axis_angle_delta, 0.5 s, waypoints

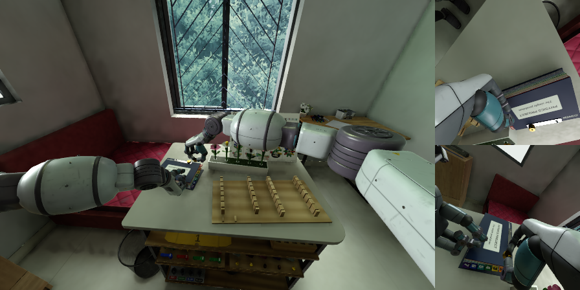R 836 108 109, -1 0 -100, 51 86 -1, 4, tips 24 41 133, 27 74 135, 9 56 78. L 764 167 76, 94 -25 -25, 30 19 94, 0, tips 22 -43 153, 24 -73 155, 9 -54 93. Base. Head 0 32. Camera 241 -1 572, 85 0 -53, 0 -100 0

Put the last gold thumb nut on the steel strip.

right position: 4.9 10.5 -1.6; rotation: 0.00 -0.08 -1.00 12.2; gripper: 0.0; thumb: 0.1 0.8 -0.3; index: 0.1 -0.8 -0.4; middle: 0.0 0.0 0.0
left position: 0.0 0.1 -0.8; rotation: 0.53 -0.31 0.79 0.1; gripper: 0.7; thumb: 0.0 0.0 0.0; index: -0.2 -1.6 0.3; middle: 0.0 0.0 0.0
head: -0.1 0.2
